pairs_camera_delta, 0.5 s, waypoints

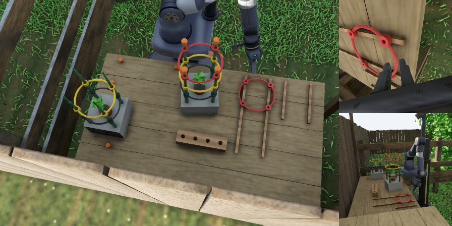R 426 -219 1502, 22 79 57, -2 -58 81, 19. Base. Camera 2087, -8 -33 -94

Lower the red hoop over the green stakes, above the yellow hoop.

position x=+10 y=+41 z=+28 rotation rx=+0.0 ry=+0.7 rz=+0.1 | base forward=+0 left=+0 turn_left=+0.0
